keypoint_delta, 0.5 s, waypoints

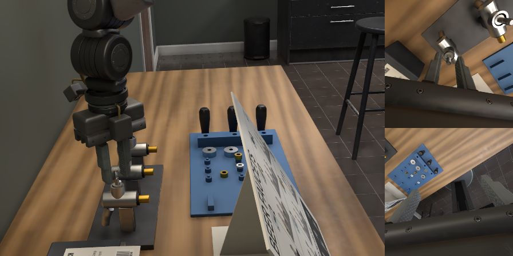R 97 41 1326, 0 100 0, 36 0 93, 110. L -153 422 791, 0 100 0, 78 0 63, 26. Camera 552, -2 40 92, 100 5 0

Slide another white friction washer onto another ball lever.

R501500500 L550449546504501505497501498
